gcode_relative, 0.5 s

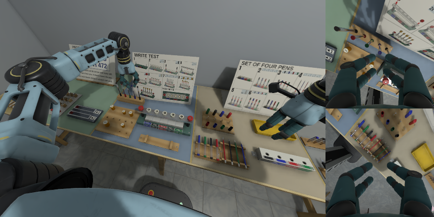R 391 -278 258, 0 0 -100, 76 -65 0, 30, tips 19 -23 131, 19 23 131, -19 24 131, -19 -23 131. L 578 333 174, 1 0 -100, 51 -86 0, 19, tips 19 19 130, 19 -16 130, -19 -16 130, -19 16 130. Base. Head 15 50. Camera 128 20 567, 62 17 -77, 26 -97 0

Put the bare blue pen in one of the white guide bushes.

T1 G91 G1 X0.0 Y0.0 Z0.0 A0.0 B0.0 C0.0 S30.2
T2 G91 G1 X1.2 Y0.6 Z-28.5 A0.0 B0.0 C-0.5 S23.6
T2 M100 (thumb) 0.0 0.9 1.1
T2 M100 (index) 0.0 -4.2 1.0
T2 M100 (middle) 0.0 -4.2 1.1
T2 M100 (ring) 0.0 4.2 1.1
